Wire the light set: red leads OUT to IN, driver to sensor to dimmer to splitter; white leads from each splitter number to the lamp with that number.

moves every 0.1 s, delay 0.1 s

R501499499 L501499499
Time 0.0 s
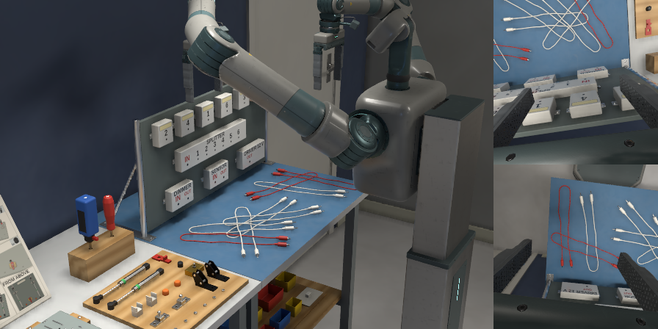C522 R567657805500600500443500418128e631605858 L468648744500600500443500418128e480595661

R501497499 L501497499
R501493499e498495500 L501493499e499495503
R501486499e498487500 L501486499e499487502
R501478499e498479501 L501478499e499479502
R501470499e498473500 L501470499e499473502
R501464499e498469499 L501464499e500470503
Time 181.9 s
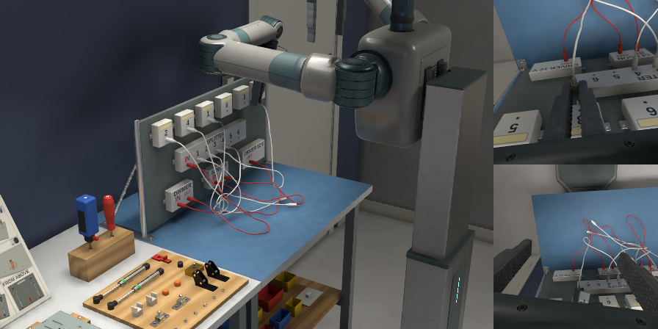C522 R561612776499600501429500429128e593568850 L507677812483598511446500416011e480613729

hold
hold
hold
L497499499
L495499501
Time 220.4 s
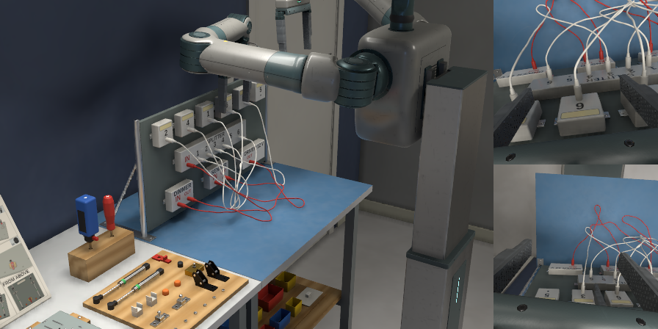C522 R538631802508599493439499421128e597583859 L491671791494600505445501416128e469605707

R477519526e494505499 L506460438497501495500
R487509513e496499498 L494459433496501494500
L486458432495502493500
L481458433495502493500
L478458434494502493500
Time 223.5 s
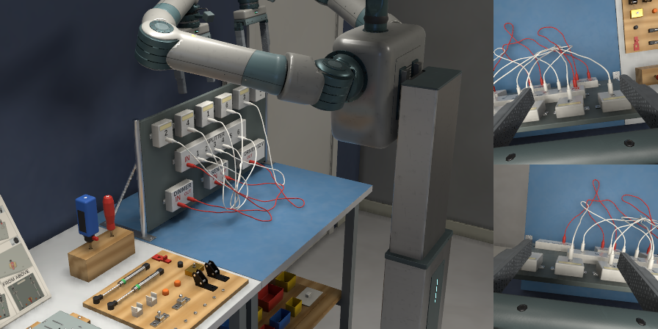C522 R505639809512599492445500416128e572586857 L461640736511599494446501416128e448589658

B508499499
B517498499
B527499500
B536500501
B543501501
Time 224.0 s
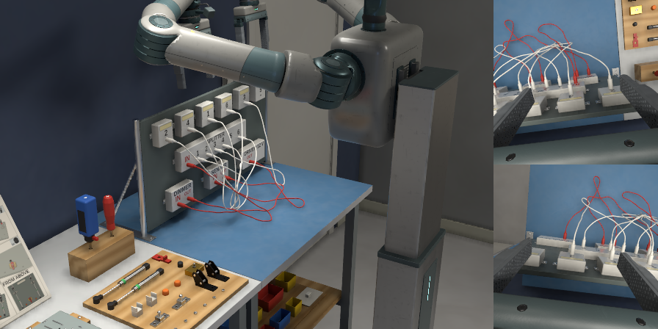C522 R505637813510599492445499416128e566586861 L461637740508599494445500416128e442589661

B546501500
B548501500
B548500500
B546499500
B543499500
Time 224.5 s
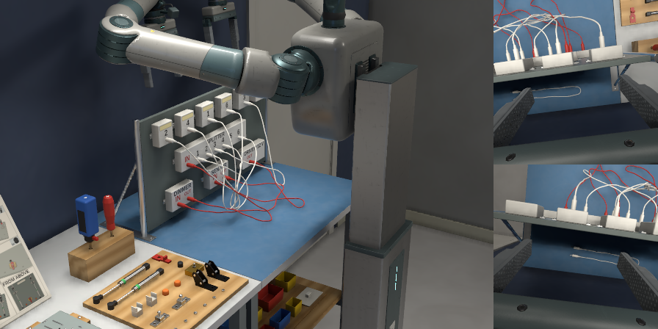C522 R480638825511599492445500416128e545586874 L436638752510599494446501416128e421589673

B540500500
B535500500
B528500500
B519500500
B510500500
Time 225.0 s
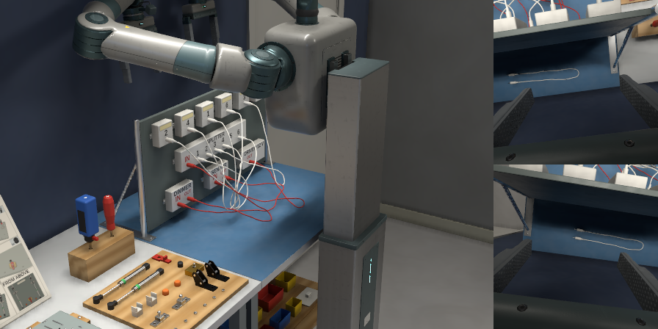C522 R463639837512599492445500416128e529586885 L419639764510599494446500416128e404589684

hold
hold
hold
hold
hold
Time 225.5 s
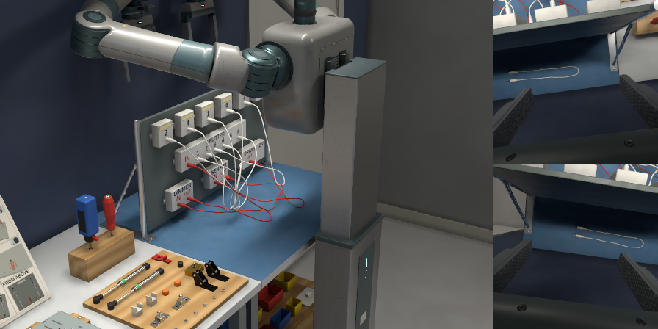C522 R463638837511599492445499416128e527586886 L419638764509599494446500416128e402589686

hold
hold
R503498498
hold
hold
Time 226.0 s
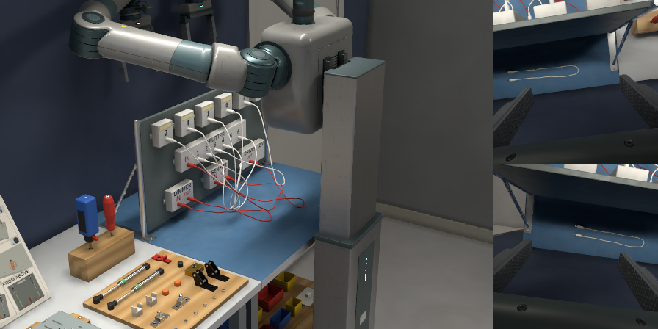C522 R462638838511599492445500416128e526586886 L418638765510599494446500416128e402589686

hold
hold
R492500486501510501460 L492498485e501500487
R484499471501521501460 L484496469e505494470
R476499457502531502460 L473494451500500500500e507496453
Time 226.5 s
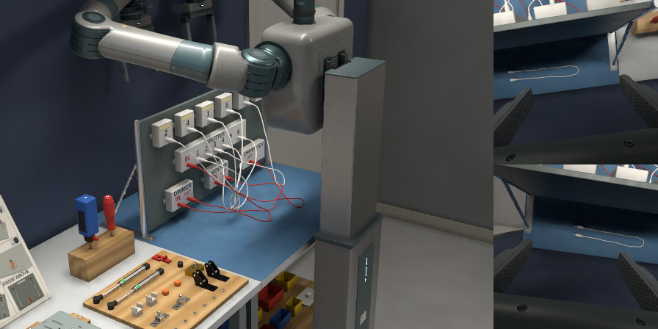C522 R461638838511599492444500417111e526586886 L418638764510599494446500416128e402589685

R471500449502536502460 L467494439e509500446
R468501446503538502460 L462494432499500499500e513498442
R467502446503539502478 L461494430e515500443
R467503447503540502500 L460493431e518497445
R468504448502540502500 L461493432e518500449
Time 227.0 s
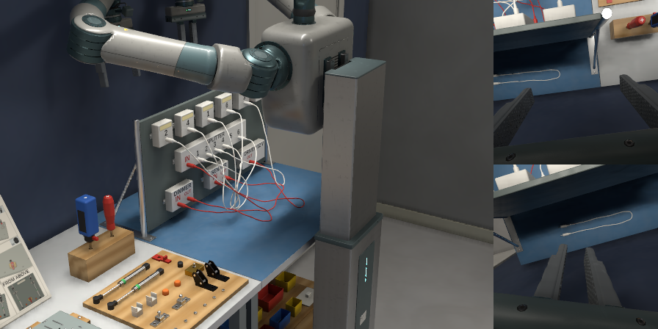C522 R450639820505600492413501450026e514579877 L405636743510599494446500416128e406587664

R469505448502540502500 L462493433499500500500e518502454
R469507447502540501500 L464493434e518500460
R469510447503540501500 L468494442499500500500e515502468
R468512447503540500500 L474495452e512501476
R468516448503540500500 L483497469499500500500
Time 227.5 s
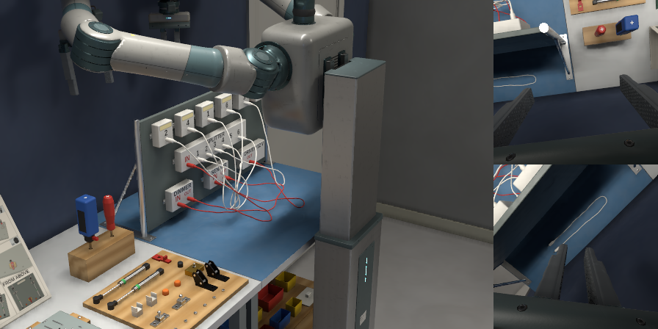C522 R437641799501600495400501501026e500573861 L390634717511599493446501416128e414588645

R468520448503540500500
R469529449503540500500 L498498494
R472539452502537500500
R479554463502529500500
R486566475501519500500e472531471
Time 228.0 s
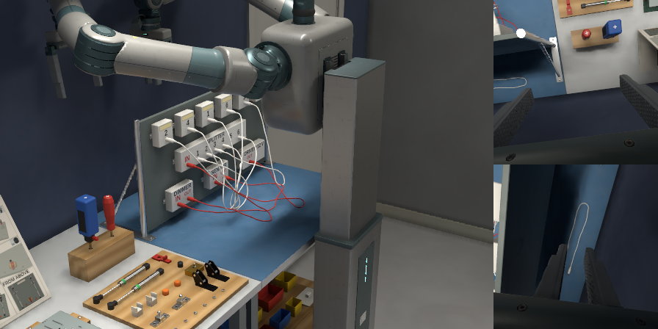C522 R424651779500600499414501552026e485572840 L385634709512599493446500416128e416588641

R494576487
R498579495500505501500
R501581499
R502582500
R503582500
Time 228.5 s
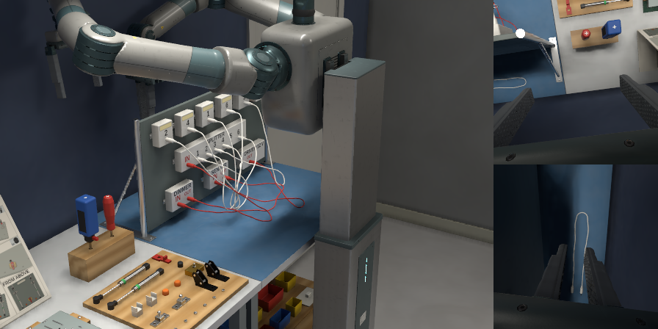C522 R420679773501600500425500566026e475585832 L385634709512599492446500416128e416588641

R502582499
R502581500e487552491
R502581500
R503581500
R502579501
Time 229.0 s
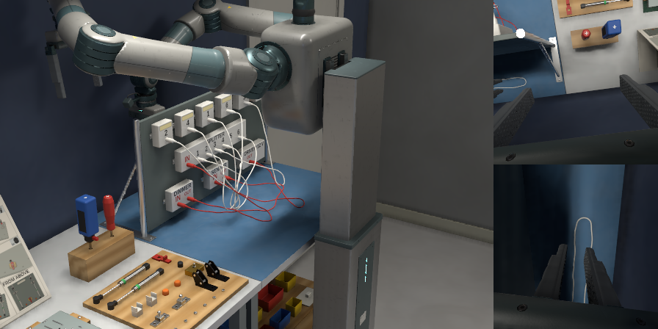C522 R420711773501600500425500566026e470604830 L385634709511599493446500416128e416588641

R503570500e497563493
R502558500e500557495
R502538500
hold
hold
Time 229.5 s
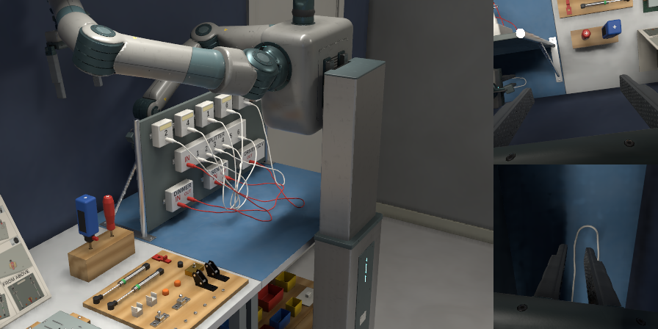C522 R420737773501600500425501566026e469625828 L385634709512599493446500416128e416588641

hold
R502500500
hold
hold
hold
R502499501 L502499502
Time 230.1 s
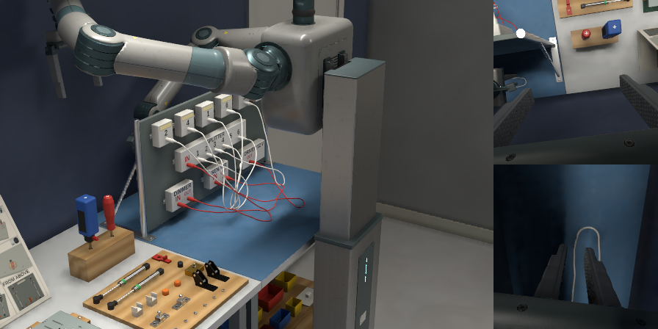C522 R420739773500600500425500566026e469627828 L385634709512599493446500416128e416588641

R502499502 L503499503
hold
R501499502
L502498501
hold
hold
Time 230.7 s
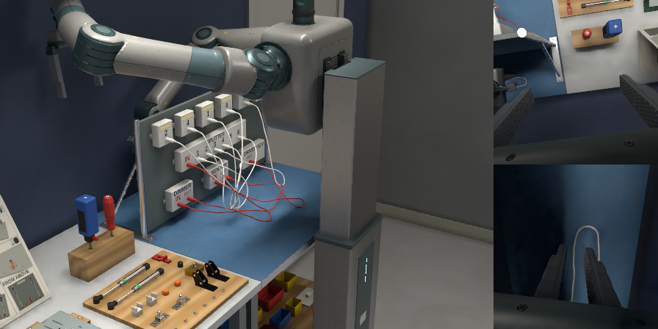C522 R420739773500600500425500566026e469627828 L385634710512599492446500416128e416588642

hold
R502509500
R503519499
R503527499e502529494
R503528499e504535496
R502525500e505532497
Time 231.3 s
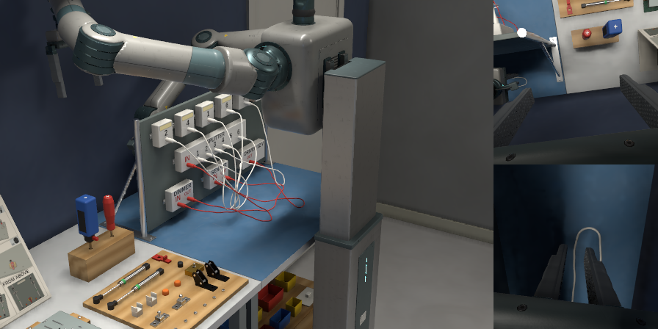C522 R421743773500600500425500566026e469631827 L385634710511599493446500416128e416588642

R502520500
hold
R502506500
hold
L502499500
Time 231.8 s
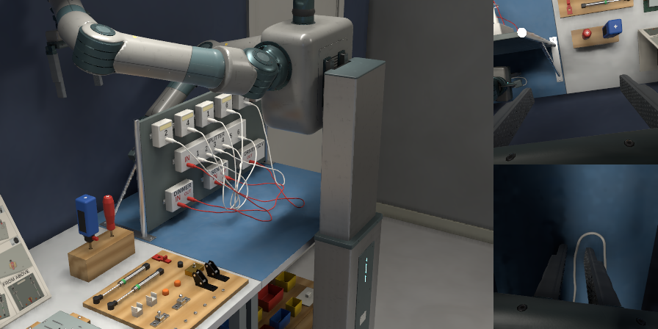C522 R421751773500600500425500566026e470639826 L385634710512599493446500416128e416588642

hold
hold
R502500500500500500474
hold
hold
hold
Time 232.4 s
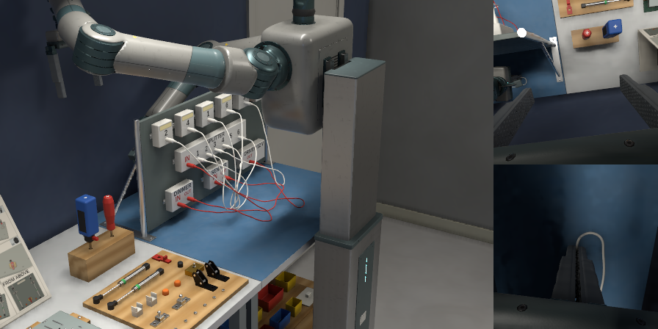C522 R421751773500600500425500566002e470639826 L385634710512599493446500416128e416588642

R502492500
R501477500
R501457501
R501439501
R502427500
R502420500
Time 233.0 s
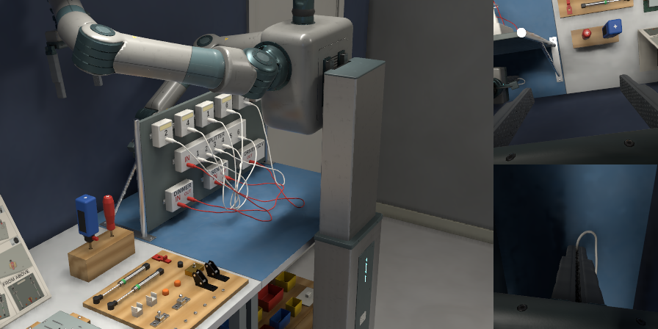C522 R421741773500600500425500566002e470632829 L385634710512599493446500416128e416588642

R502417500
R502416500
R502416500
R502416500e506447504
R502416500
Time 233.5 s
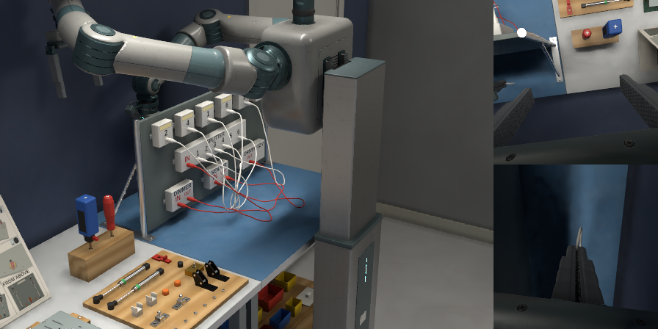C522 R421710773500600500425500566002e471612834 L385634710512599493446500416128e416588642

R502415500
R502415500
R503416501
R503416501
R503416500
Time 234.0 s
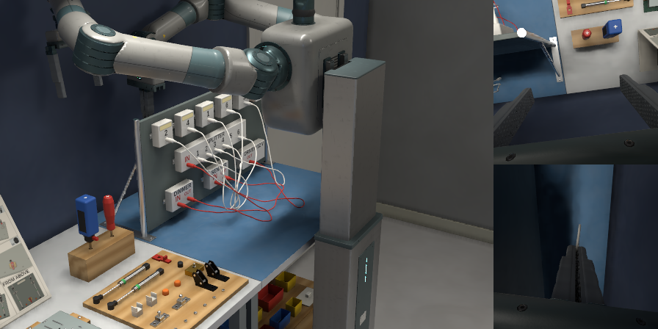C522 R421678773500600500425500566002e475592836 L385634710512599493446500416128e416588642

R504417502500499500500
R506418505501497499500
R513423515502492498500
R523430529505484496500e520465507
R532437542507478495500e525468516
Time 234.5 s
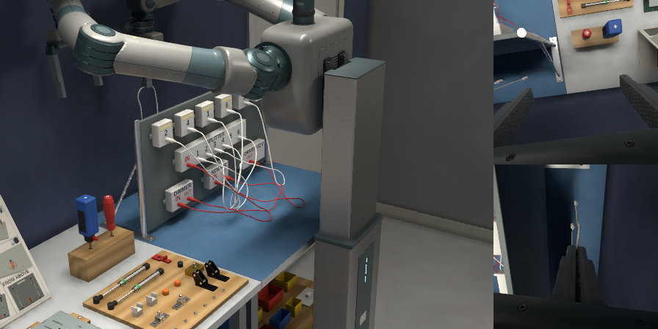C522 R422647774500600501423500564002e481575835 L385634710512599493446500416128e416588642

R538442550508474495500e528470521
R540444554509472495500
R541445555510471495500e535468521
R541446554511471496500e541462519
R541446554511471497500e550454515
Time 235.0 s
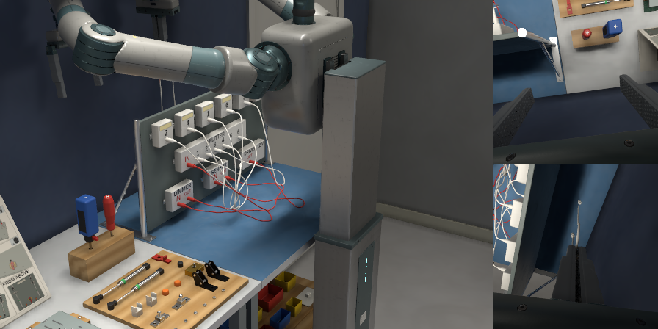C522 R434624792504599511406500535002e493563844 L385634710512599492446500416128e416588642

R541446554511471498500e558450512
R542446554511471498500e562453513
R541446555511471499500e566456512
R541447555511472500500e566466516
R541448555510472501500e570470516
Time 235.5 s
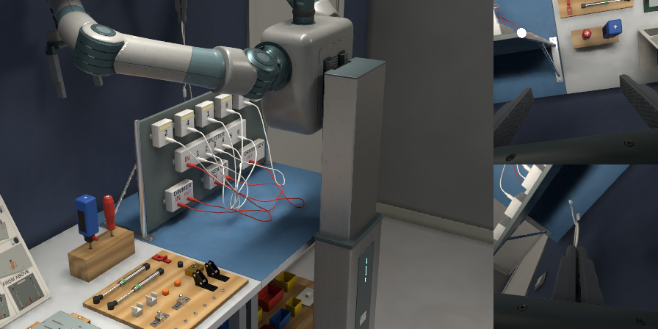C522 R449603812499596526400499497002e515545850 L385634709512599493446500416128e416588641

R541448554510472502500e569480521
R541448553510471503500e567490526
R540448553510471503500e564501530
R540449553510472504500e562509533
R540450554510472505500e561515533
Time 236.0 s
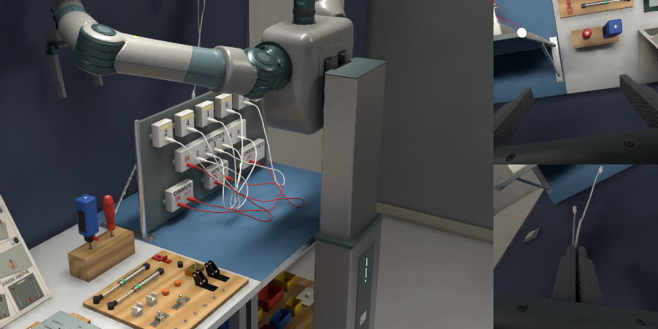C522 R464583833483592535409499459002e543537859 L385634710512599493446500416128e416588642

R540450553509473506500e560519533
R540451552509473506500e557523531
R539451551508473506500e554526529
R538452551507473507500e550528526
R532460543506478506500
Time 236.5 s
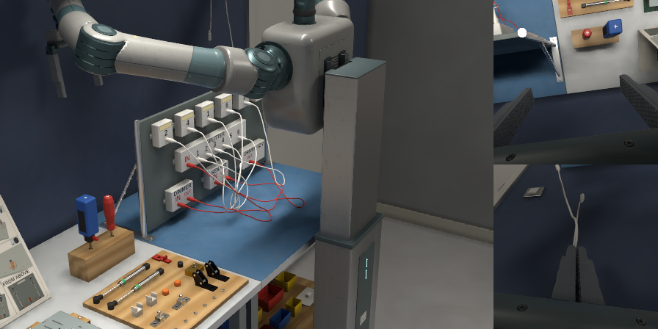C522 R478564853463586536430499429002e567544872 L385634710512599493446500416128e416588642

R522473528504486504500
R512486514503493502500
hold
hold
hold
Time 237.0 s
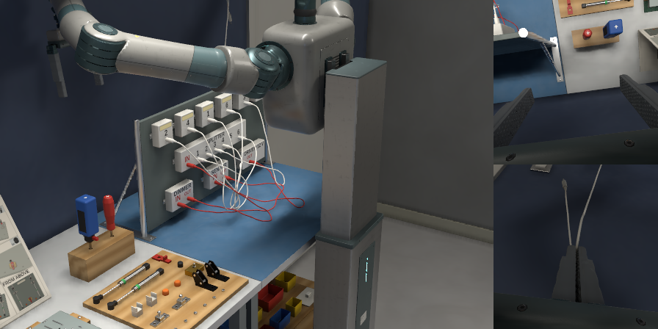C522 R487554865452582531445500416002e577550877 L385633710511599492446500416128e416588642

hold
hold
B497500500
B488500500
B476500499
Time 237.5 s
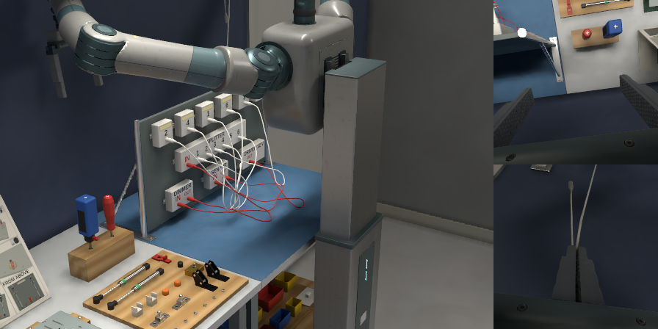C522 R486554864452582532445500416002e577550877 L385634710512599492446500416128e416588641

B465500499
B455500499
B446501499
B439501498
B435501498
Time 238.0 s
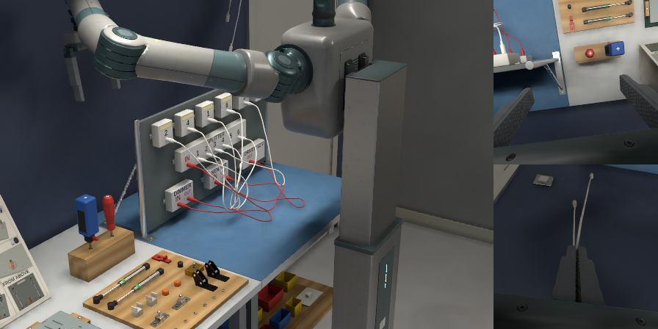C522 R504554854452582532445500417002e595550866 L402633699511599492445500416128e432588630

B433500499
B433500499
B436500498
B441501498
B447501499
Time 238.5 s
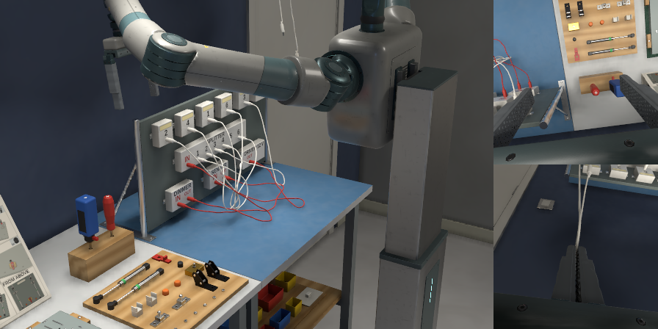C522 R534554835453582532444500417002e624550847 L431633681511599492445500417128e460588613

B455500499
B465500499
B477500499
B489500500
hold
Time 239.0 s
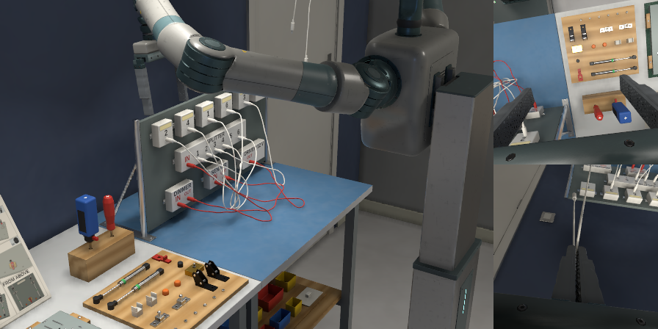C522 R553554823452582532444500417002e642550835 L449633669511599493445500417128e478588602

hold
hold
hold
hold
hold
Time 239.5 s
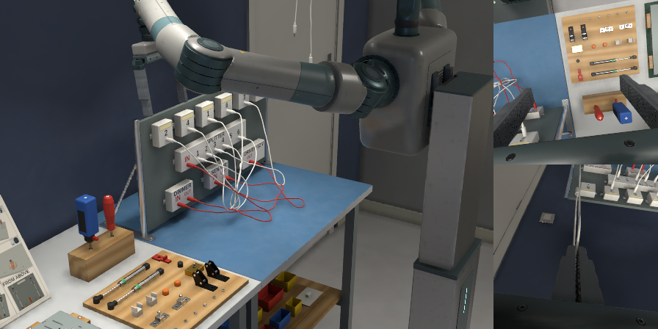C522 R551554824453582532444500417002e643550834 L448634670512599492445500417128e479588601

hold
hold
hold
hold
hold
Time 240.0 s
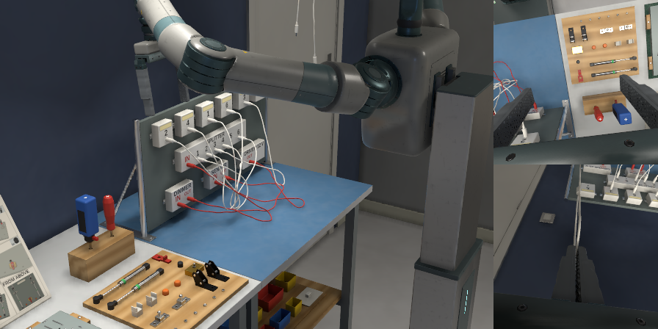C522 R552554823453582532444500417002e643550834 L449634670511599492445500417128e479588601

hold
hold
R503521497498500497500 L517494508501499501500
R501544496495500493500 L533489519501497502500
R501567495493500489500e496522517 L551484530501495502500
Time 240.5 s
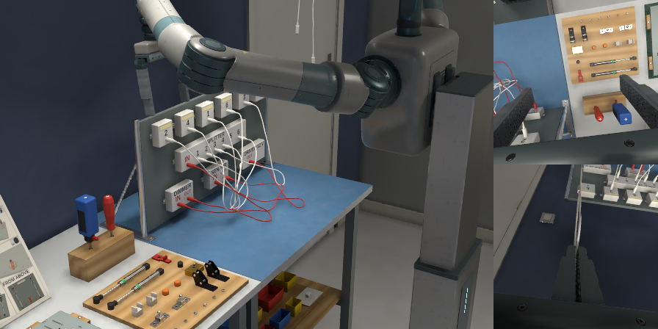C522 R553555823453582532444500417002e643550835 L450633670511599493445500417128e479588601

R502577494491500488500e495525518 L562480536501494503500
R504582492490499487500e495526518 L570478539502494503500
R505584490490499487500e492529519 L573477540502494503500
R505585489490499486500e490528518 L574476539502494503500
R504585488491499486500e487528517 L574477539503494503500
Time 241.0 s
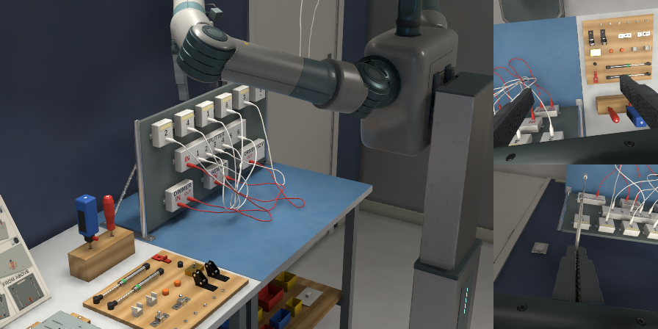C522 R552583820466591523444500417002e642560841 L472627683507600495451499413128e479581605

R502585488491500486500e485528516 L574477539503493503500
R502585488491500487500e483529516 L573477539502493502500e508456538
R502584487491500487500e482530515 L573477539502493502500e511452543
R502583486491499488500e480530514 L572477539502494502500
R502583485491499488500e477530513 L565480535502495502500
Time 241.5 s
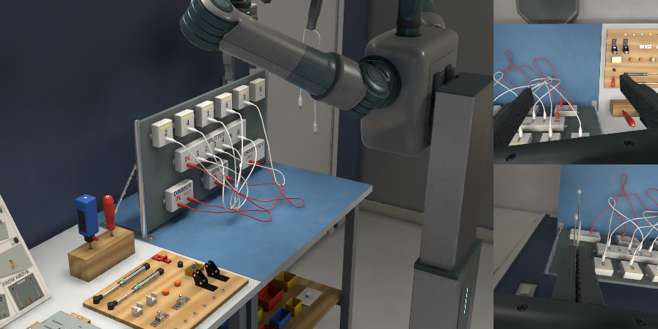C522 R553616816484598512445501417002e637570847 L499618698502600498459499409128e481566618

R501582482492500489500e474530512 L554483528502495502500
R499580476493500491500e470529510 L536489518
R497577468495500493500e465527507 L520494509
R494573459e459523503
R492569452e453521500
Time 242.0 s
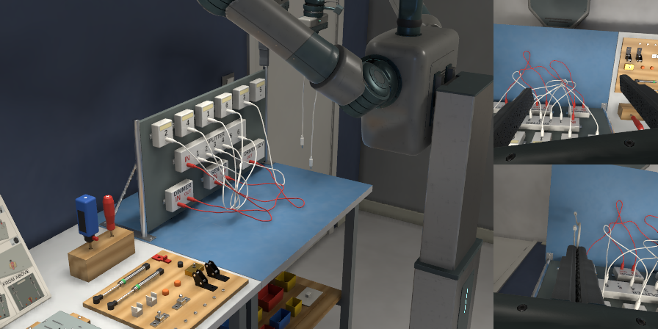C522 R553648809498600501445500417002e627581852 L518612709499600500464500407128e487552630

R491566449e448521497
R491565447e443522494
R491565447
R491565447
R491565447
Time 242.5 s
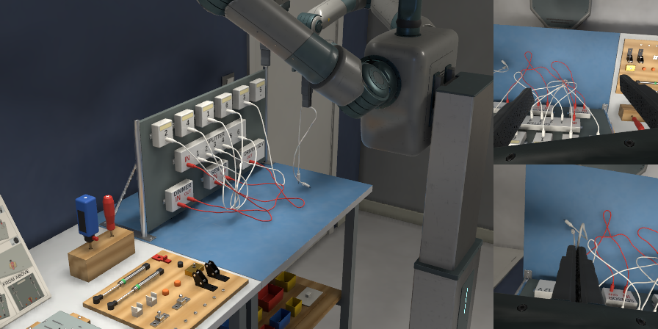C522 R549675791500600501445501416002e606589850 L518612709500600500464500407128e487552630

R491565446
R491565446e434545474
R491565446e437549471
R491565447e441551468
R491565447
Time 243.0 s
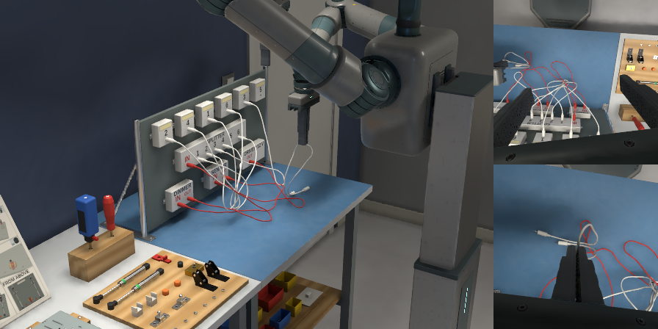C522 R545701771500600501445501416002e580605842 L518612709500600500464500407128e487552631

R491565447
R491565447
R492564448
R492563449
R492560452e473556456
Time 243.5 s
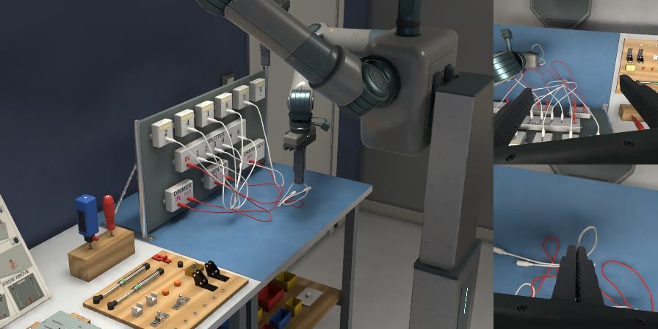C522 R541726751500600501445501416002e560628827 L518612709500600500464500407128e487552630

R493555456e478549458
R495539469
R498521482
R500508493
hold
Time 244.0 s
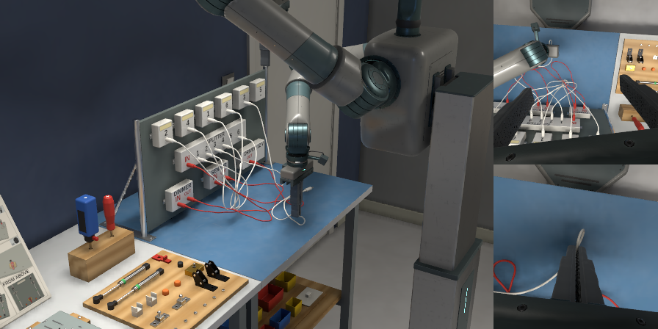C522 R538745736500600501445500416002e552645812 L518612709500600500464500407128e487552630

hold
hold
R501499500500500500523
hold
hold
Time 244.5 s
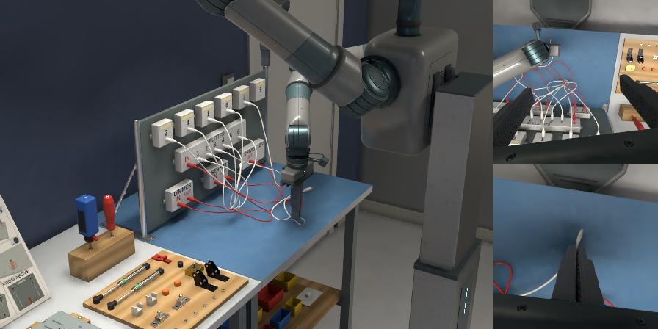C522 R538746735500600500445500416002e552645812 L518612709500600500464500407128e487552630

hold
hold
hold
hold
hold
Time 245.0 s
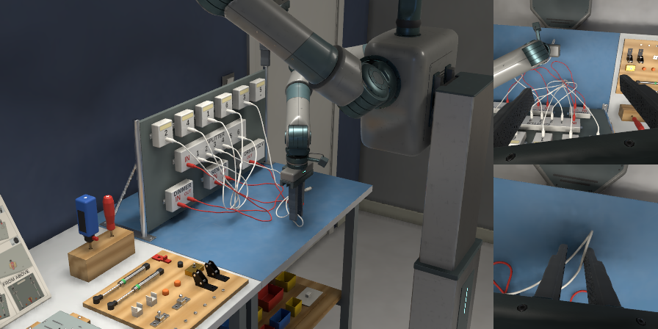C522 R538746735500600500445500416025e552645812 L518612709500600500464500407128e487552630

R501498500
R502490503
R503480507
R505467517501500501500
R507457528501500502500
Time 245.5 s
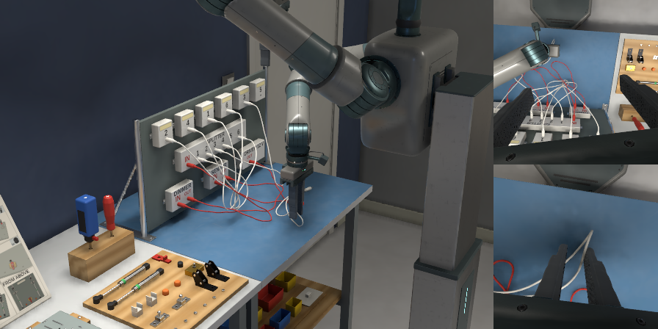C522 R538744736500600500445500416025e552644812 L518612709500600500464500407128e487552630

R509451540502500504500
R511450549502500504500
R513452556503500504500
R513455559503500504500e541451544
R513457561504500505500
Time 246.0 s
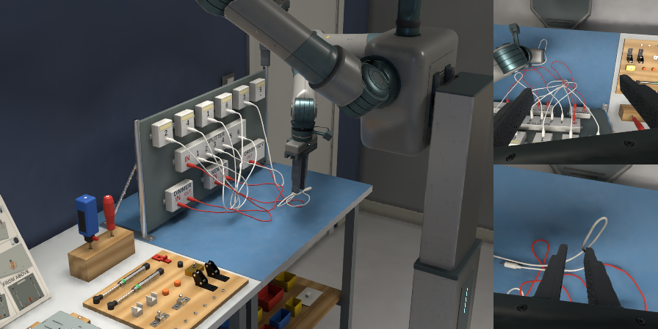C522 R540726750495600502445499416025e560629826 L518612709500600500464500407128e487552630

R513459562504500505500
R514460563504500505500
R514462563504500505500
R513467558503500504500
R511472549503500504500e556472526
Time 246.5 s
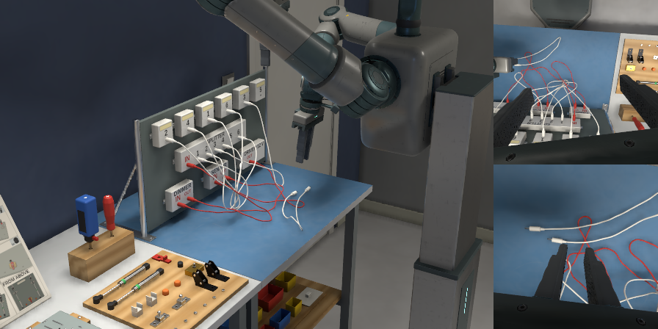C522 R545711774488599507445499416025e581612843 L518612709500600500464500407128e487552630

R508481533e538480516
R505489518e520489507
hold
hold
hold
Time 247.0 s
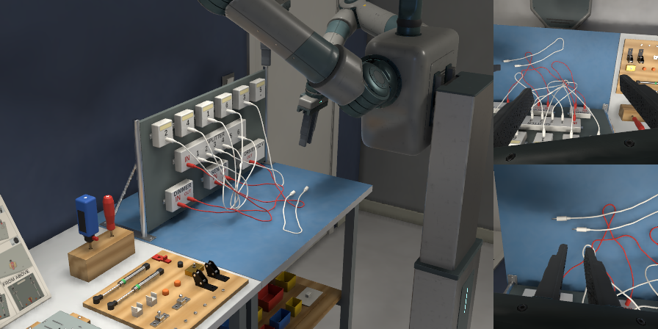C522 R548704788485598509445499416025e596605850 L519612709500600500464500407128e487552630

hold
hold
hold
hold
R500500498
hold
